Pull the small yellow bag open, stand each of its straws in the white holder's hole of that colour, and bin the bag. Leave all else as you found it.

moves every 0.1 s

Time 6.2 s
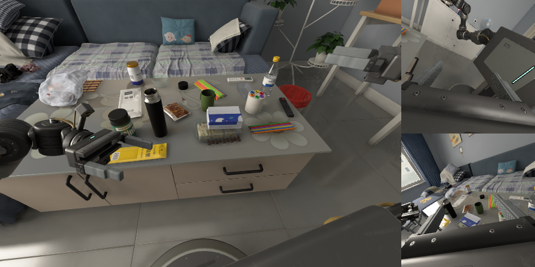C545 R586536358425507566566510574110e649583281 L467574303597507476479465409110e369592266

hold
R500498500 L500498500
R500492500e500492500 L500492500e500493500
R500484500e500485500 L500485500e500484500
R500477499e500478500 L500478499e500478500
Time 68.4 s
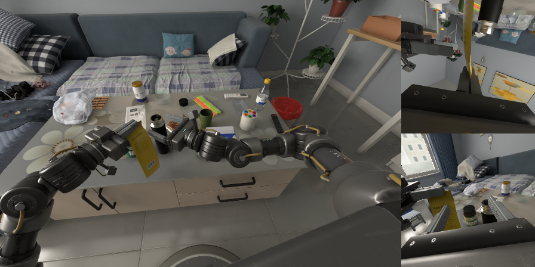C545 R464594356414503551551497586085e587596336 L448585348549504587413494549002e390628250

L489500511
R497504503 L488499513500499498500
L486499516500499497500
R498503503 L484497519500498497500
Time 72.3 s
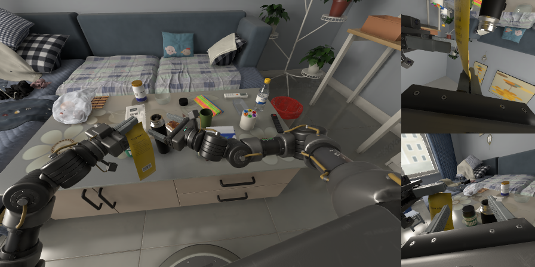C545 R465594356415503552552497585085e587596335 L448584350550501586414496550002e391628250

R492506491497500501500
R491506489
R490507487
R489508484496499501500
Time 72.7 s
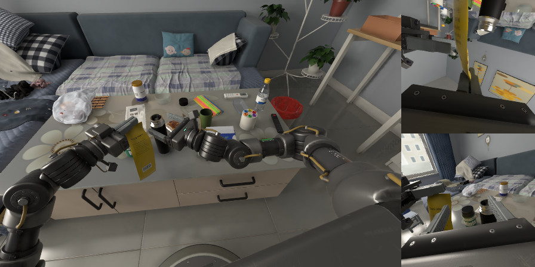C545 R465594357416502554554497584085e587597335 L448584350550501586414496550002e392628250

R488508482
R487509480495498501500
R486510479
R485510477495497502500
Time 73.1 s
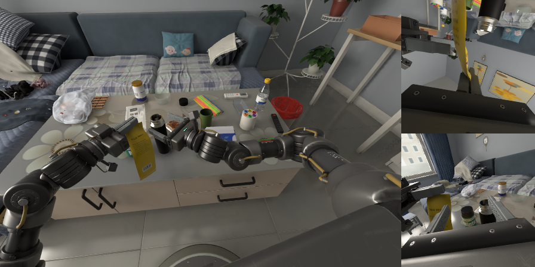C545 R465594357417502555555497583085e586598334 L448585350550501586414496550002e392628250

R484511475
R483511474495497502500
R482512472
R481513470494497502500
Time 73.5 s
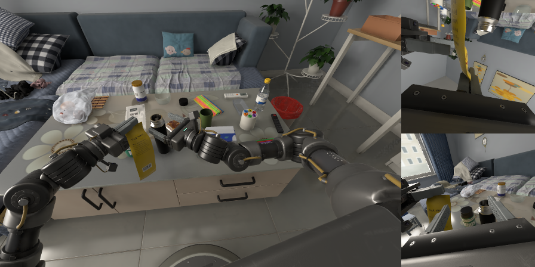C545 R466593357417501556556497583085e586599334 L448585350550501586414496550002e392628250

R480514468
R479514466493496503500
R477515464
R476515462492496503500
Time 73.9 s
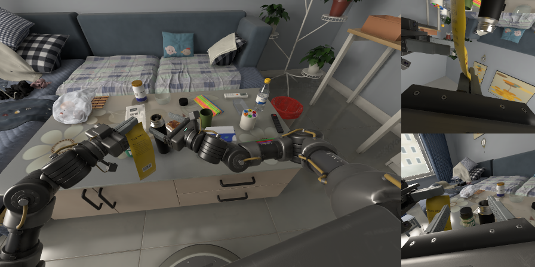C545 R466593357418501557557497582085e585599334 L448585350550501586414497550002e392628250

R475516460
R474517459492496504500
R473517457491495504500
R472518455
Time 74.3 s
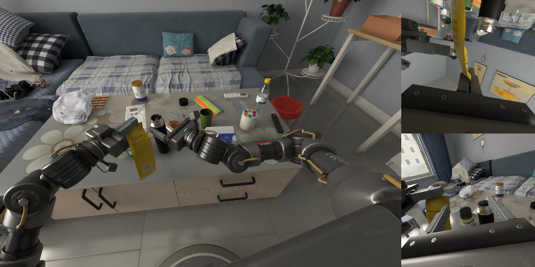C545 R466593357419501558558497581085e585600334 L448585350550501587414497550002e392628250

R471518453491495505500
R470519451490495505500
R468520449
R467520447
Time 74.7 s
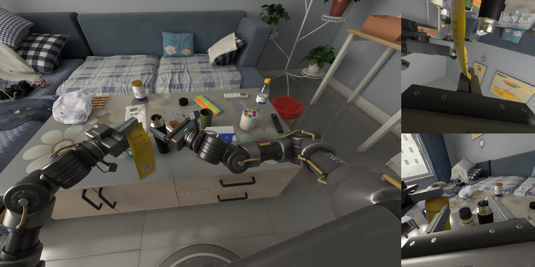C545 R467593357419501559559497581085e585600333 L448585350550501587414497550002e392628250

R466521445489495506500
R465521444
R464522442
R462523440488495507500
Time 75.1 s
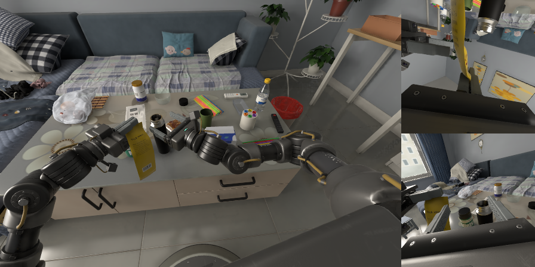C545 R467592357420501560560497580085e585600333 L448585350550502587414497550002e392628250

R498502502500500500500e500500500 L498502502 B500500500
Re500499500
L498502502500500500500
R497503501
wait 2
R496503500
R496504499
R495504497
R493505495
R492506492
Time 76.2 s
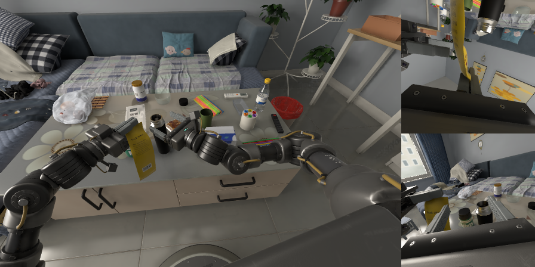C545 R467592357420501560560497580085e585601333 L448585350550502587413497550002e392628250

R490507489
R488508486
R486509482499499499500
R484510479
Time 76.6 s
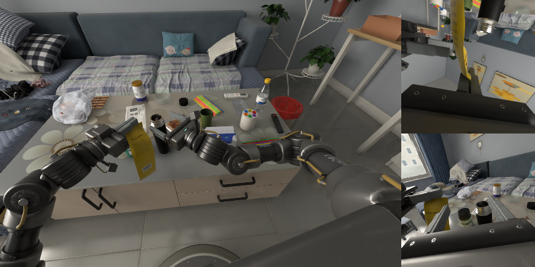C545 R467592357421501561561497579085e584601333 L448585350550502587413497550002e392628250

R482511475
R480512471
R477513468
R475514464
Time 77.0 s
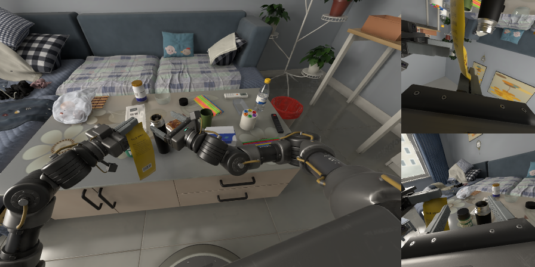C545 R468592358421501562562497579085e584601333 L448585350550502587413497550002e392628250

R473515460
R498502501500500500500 L498502502500500500500
R497502501
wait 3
R495503499499498500500
R494504497e499500501
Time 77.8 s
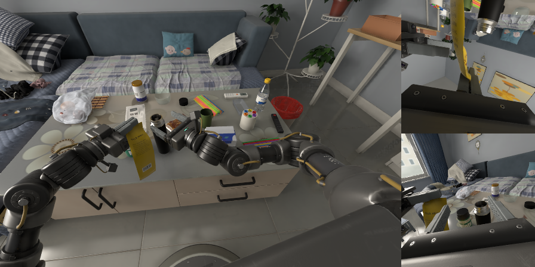C545 R468592358422501562562497578085e584602332 L448585350550502587413497550002e392628250

R492505494498497501500
R491505492
R490506489497496502500
R488507487497495502500
R487508485496494502500
R485509483496494502500
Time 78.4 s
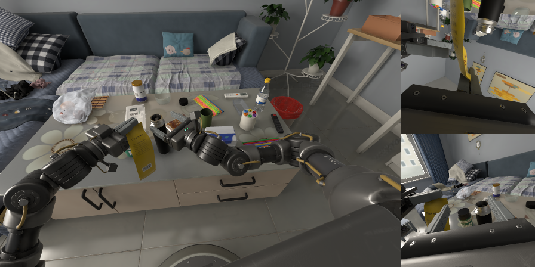C545 R468592357421501562562498579085e584602332 L448586350550502587413497550002e392628250

R485509483496494502500
R486509483
R486510483
hold
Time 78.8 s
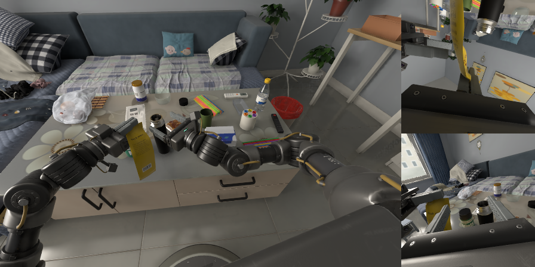C545 R467592356421500561561500579085e584602332 L448586350550502587413497550002e392628250

hold
R487510484
hold
R487510485497495500500
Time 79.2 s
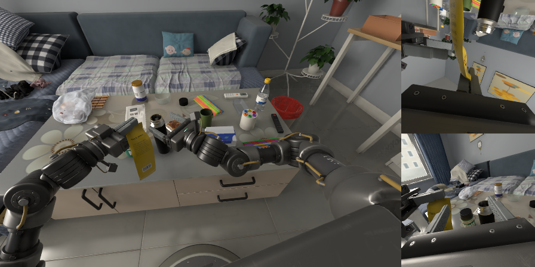C545 R467592356420500560560501580085e584602332 L448586350550502587413497550002e392628250

hold
hold
R488510486497496500500
R488510486
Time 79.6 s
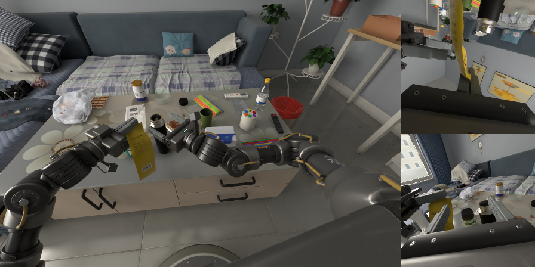C545 R466592355420500560560502580085e584602332 L448586350549502587413497550002e392628250

hold
R488511486
hold
R488511486497496499500
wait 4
R489511487
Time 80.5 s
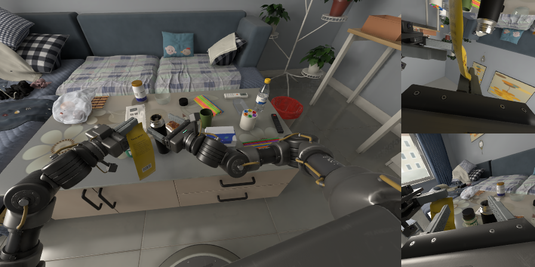C545 R466592354419499559559503581085e583603332 L448586350549502587413497549002e392628250

R489511487
hold
R489511487
hold
R489510487497496499500
L499501501
R489510487
R489510487
R489510487
R489510487
R489510487
R489510487
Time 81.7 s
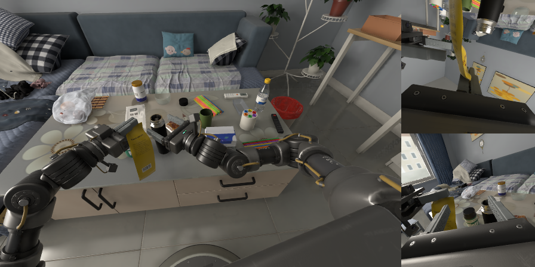C545 R465592354419500558558503581085e583603332 L448586350549502587413497549002e392628250

R489510487
R489510487
R489510487
R489510487
R489510487
R489510487498496499500
R488510487
R488510486
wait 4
R488510486498496499500
hold
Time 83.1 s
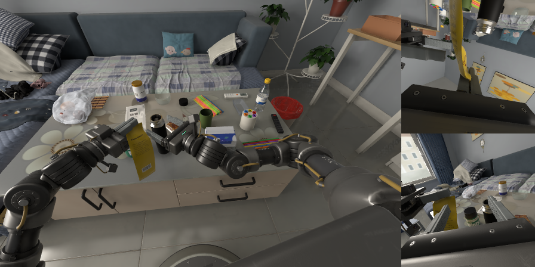C545 R465592353418500558557504582085e583603332 L448586350549502587413497549002e392628250

hold
hold
R488510486
hold
R488511486497496499500
hold
hold
R489510487
R489510487498497499500
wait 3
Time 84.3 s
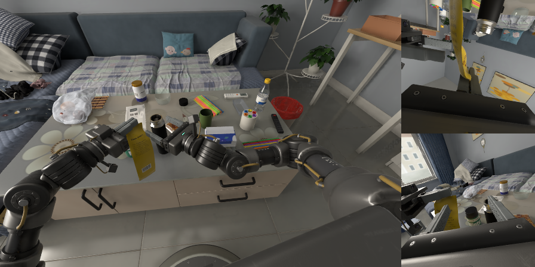C545 R464593352418500557557505582085e583603332 L448586350549503587413498549002e391628250

R489510487498497499500 L499499501
R488510486497496500500 L499498501
R487510485 L499497501
R486511483496495501500 L499496501
R485511482 L499495501
R484511480496494502500 L499494501
R483511479495493502500 L499493501
R482512477 L499492501
hold
R482512477495493502500
hold
R482512476
R482512476495493502500
R482513476
hold
R482513476495493502500
R481513475
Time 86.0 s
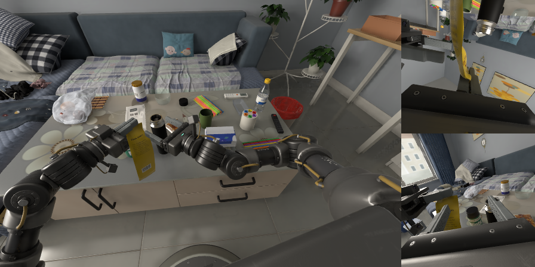C545 R464593351417499556556506583085e582603332 L448586350549503587413498549002e391628250

hold
R481513475495492502500
hold
R481514475
hold
R481514474
hold
hold
R481514474494492502500
hold
R480515473
hold
hold
R480515473
hold
R480515472
hold
hold
R479516472
R479516472494492501500
R479516471
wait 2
R479516471494492501500
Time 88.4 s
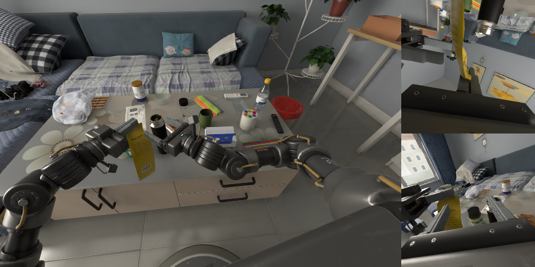C545 R463592351417499555555507583085e582604332 L448586350549503587413498549002e391628250

hold
R479516470
hold
R478517470494492501500
hold
hold
R478517469494491501500
hold
R477517469 L498491501
hold
R477517469
hold
R477518468494491501500
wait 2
R477518468
hold
R477518468e486510496
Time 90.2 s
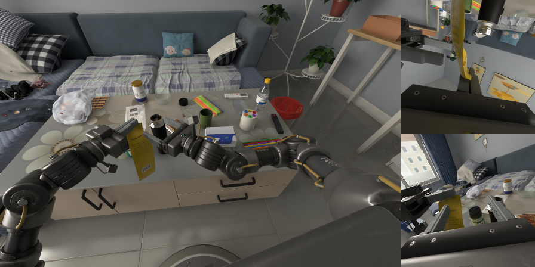C545 R463592350416498554554509584085e582604332 L448586350549504587413499549002e391628250

hold
hold
R477518468
hold
hold
R498502501500500500500 L497502501500500500500
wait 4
L497500501
L497499501
L497496501
L497494501
L497490501
L497487501
L497483501
L497480501
L497477501
L497474501
hold
hold
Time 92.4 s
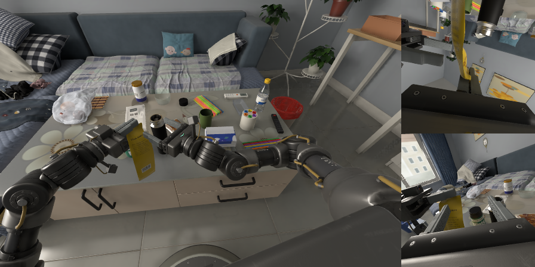C545 R463592350416498554554509584085e582604332 L448586350549505587413499549002e391627250

hold
hold
hold
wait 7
L497471502
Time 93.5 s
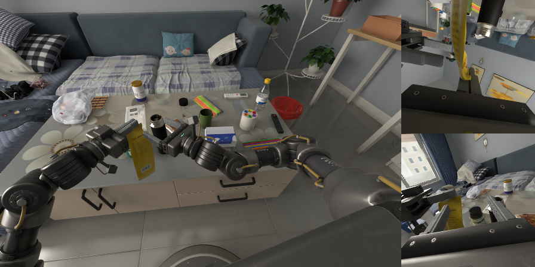C545 R463592350416498554554509584085e582604332 L448587350549506587413499549001e391627250

hold
R497502501 L498501501501500500500
hold
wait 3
L497501500503500501508
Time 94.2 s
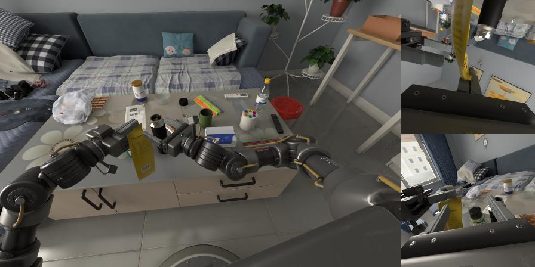C545 R463592350416498554554508584085e582604332 L448587350548508587412502548001e390626251

hold
hold
hold
hold
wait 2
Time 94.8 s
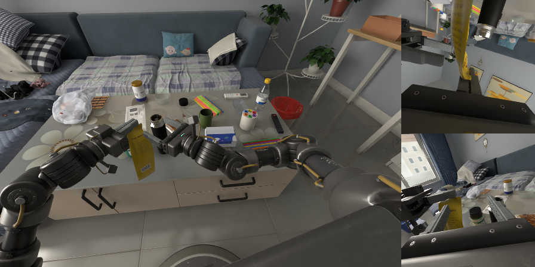C545 R463592350416498554554508584085e582604332 L448587350548507587413502548002e390626251

hold
hold
hold
hold
hold
L497503500502500501508
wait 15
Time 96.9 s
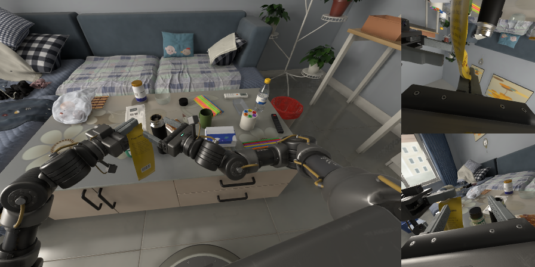C545 R463592350416498554554509584085e582604332 L448586350549506587413500549002e390627251

hold
R496505497
R494507494499499499500 L498505501500500500500
R492509490
R490512487498498499500
R488514483
R486516479497497499500
R485518476497496499500
R483520473
R483521472
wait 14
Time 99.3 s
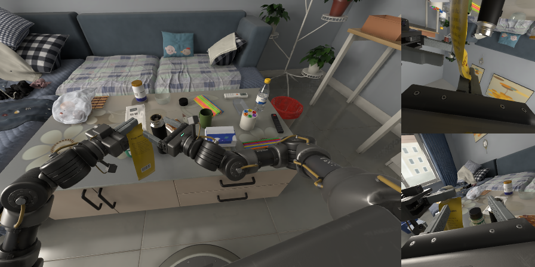C545 R463592350416497555554508584085e582604331 L448586350549506587413500549002e391627251

hold
hold
hold
hold
hold
hold
hold
hold
R482522472
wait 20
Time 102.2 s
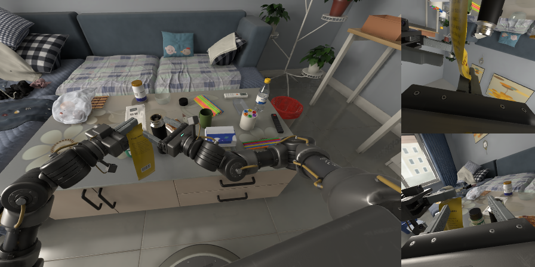C545 R463592350416496555554508584085e582605331 L448586350549505587413499549002e391627251

hold
hold
hold
hold
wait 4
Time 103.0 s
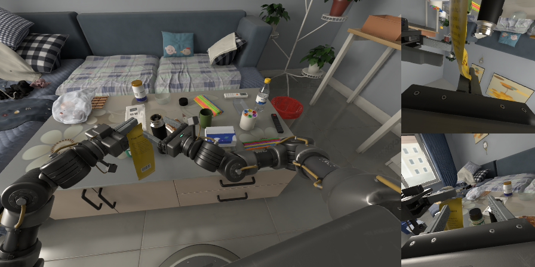C545 R463592350417496555555507583085e581605331 L448586350548505587413499549002e391627250

L498507500
R483522474494495498500
R483522474
hold
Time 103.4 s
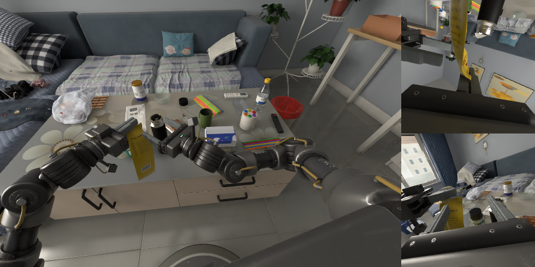C545 R462592349417496555555508583085e581606330 L448586350548505587413499549002e391627250

hold
R498500502500500500500 L498501501500500500500
R499499503
hold
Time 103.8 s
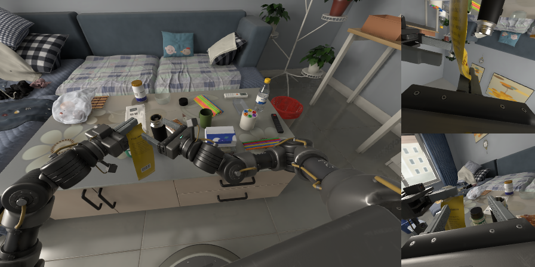C545 R462593348416496555554508584085e580606330 L448586350548504587413499548002e391627250

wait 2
R497502501500500499500
R494504497499498499500
R491506492498497499500e496496503
R488508488498496498500e495496504
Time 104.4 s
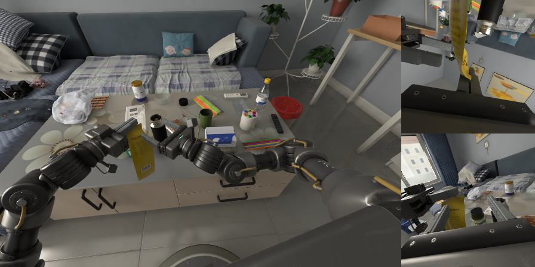C545 R462592348416496554554508584085e581607330 L448586350548504587412499548002e391627250

R485510484497494498500e493497503
R482512480497493498500e491497504
R478514476496491497500e489498503
R476516472496490497500e488498504
R475516471e487498504
hold
hold
R475516471
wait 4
R475516471496490497500
hold
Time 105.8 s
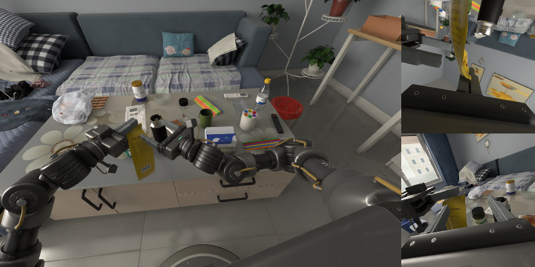C545 R461593347415496553553509585085e580606330 L448586350548505587412499548002e391627250

hold
hold
hold
R476516471
hold
R476516471
hold
R476516471
hold
R476516471
hold
hold
R476516471
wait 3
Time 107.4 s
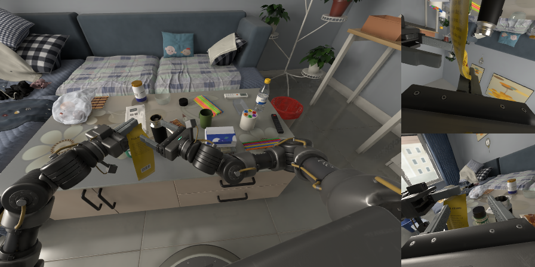C545 R460593347415496552552509585085e580606330 L448586350548505587412500548002e391627250

hold
R476516471497491497500
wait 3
R477515472
R477515472498491497500
hold
hold
R478514473
hold
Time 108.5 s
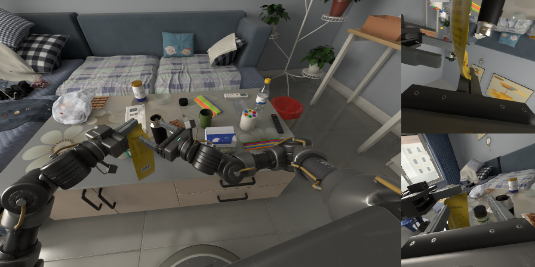C545 R460593346414497552551510585085e580606330 L448586350548505587413500549002e391627250

hold
hold
hold
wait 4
L496499502
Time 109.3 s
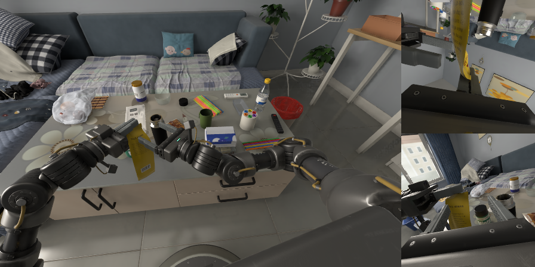C545 R459594345414497551550510586085e579606331 L448586350549505587413500549002e390627250

hold
R481512477
hold
hold
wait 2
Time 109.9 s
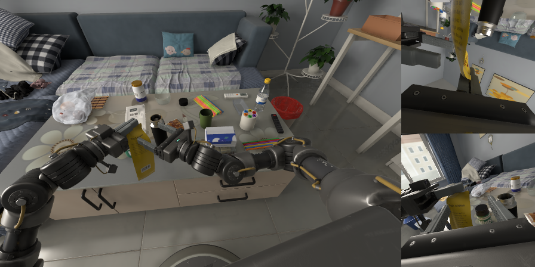C545 R459594345413498550549510586085e579606331 L448586350549505587413499549002e390627250

hold
R483511479499494497500
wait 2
R484510481
hold
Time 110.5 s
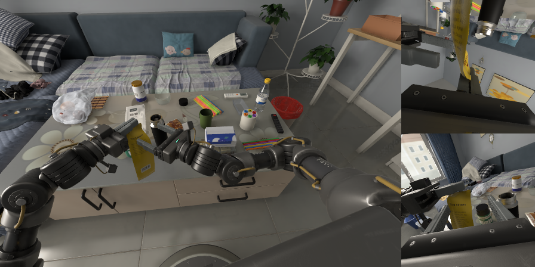C545 R458595344413498549549510587085e579605331 L448586350549505587413499549002e390627250

hold
L496501501
hold
hold
hold
L496501501
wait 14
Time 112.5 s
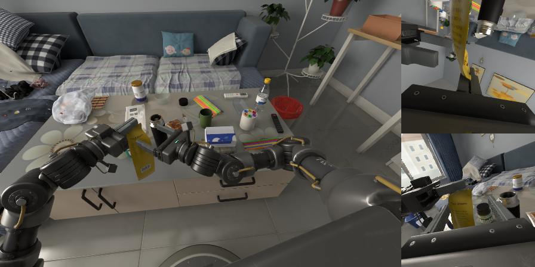C545 R458595343413499548548510587085e578605331 L448586350549505587413499549002e390627250

hold
hold
hold
hold
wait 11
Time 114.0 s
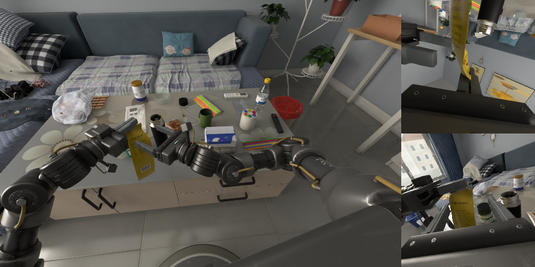C545 R457595343412499548547510588085e578605331 L447585350548504587413499548002e391627250

hold
L497503500
hold
R491505491
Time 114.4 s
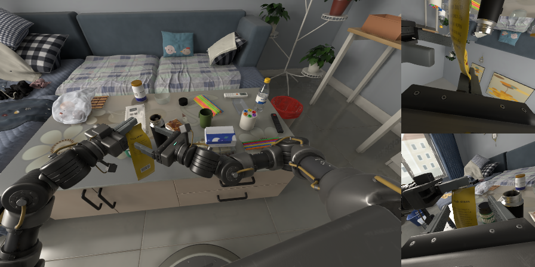C545 R456596341411499546546510588085e578606331 L447585350548504588412499548002e391627250

hold
hold
hold
hold
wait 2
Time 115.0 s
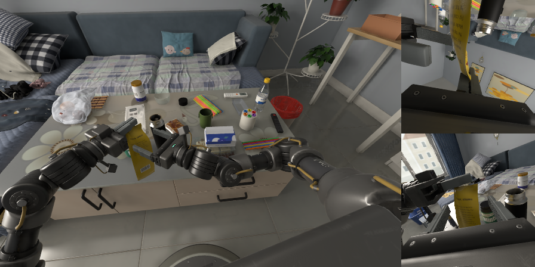C545 R455597340411500545545510589085e577606330 L447586350548504588412499548002e391628249

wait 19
R494500498
R493500497
R492500497
hold
hold
R489498497
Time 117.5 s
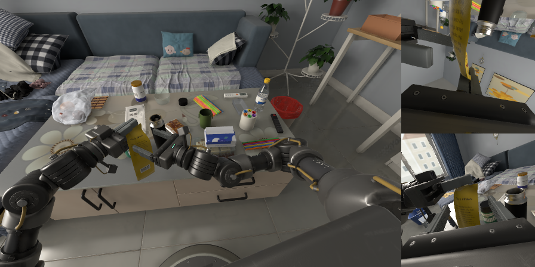C545 R455598340411500546545510589085e576607330 L447586350549505587413499549002e391628249

R486496497500499501500
R482495497
R479493497
R478493497
hold
hold
R477493497
hold
hold
R476493497
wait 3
R475493497
hold
hold
R474493496
hold
hold
R473492496500499502500
hold
hold
R472492496
hold
hold
R471492496
hold
hold
R470492496
hold
hold
R469492496
hold
hold
R468492496
hold
hold
R467492495
hold
hold
R466492495
hold
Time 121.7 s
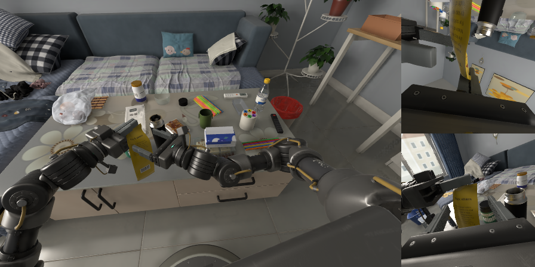C545 R454598340411500546546510588085e576607330 L447587350548505587413499549002e390627249

R466492495500499502500
hold
R465492495
hold
hold
R464491495
hold
hold
R463491494
hold
R463491494
R462491494
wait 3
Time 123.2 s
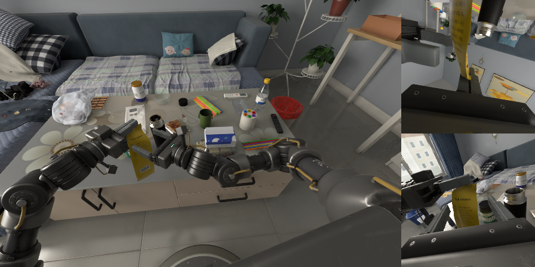C545 R454598341412501547547509588085e575607331 L447587350548506587413499549002e390627250

R463490491
hold
R465489487 L495499501
hold
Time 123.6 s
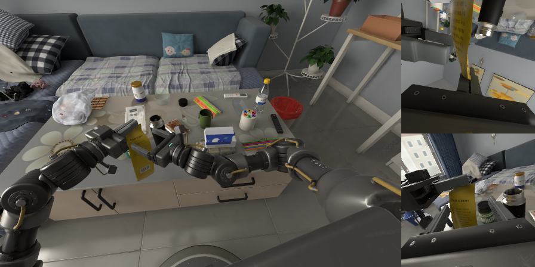C545 R453598343412501548548509587085e573607331 L447586350549506587413499549002e390627250

hold
hold
hold
R496502500500500499500 L496503501500500499500 B500500500
